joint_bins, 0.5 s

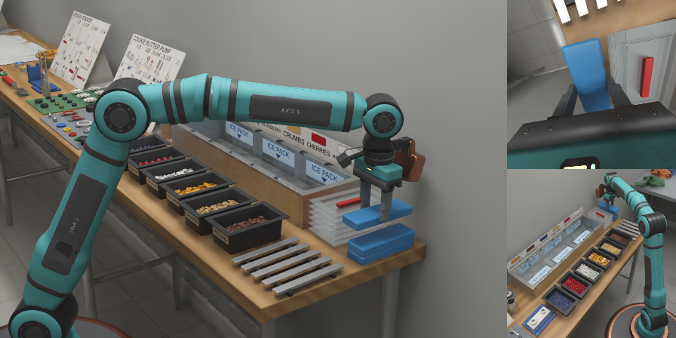R joints -23 20 76 -1 84 -34, 795 310 108, 0 -1 -100, -84 54 0, 54. Camera 1153 -1058 782, -40 83 -38, 90 43 -1

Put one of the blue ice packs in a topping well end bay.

109 100 154 129 130 185 102
